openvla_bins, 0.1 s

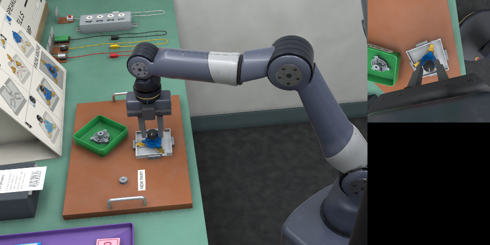R -84 25 1311, 4 76 64, 100 -4 -1, 34. Base. Camera 934, -5 -76 -65

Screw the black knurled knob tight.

128 128 128 126 93 98 78 128 128 128
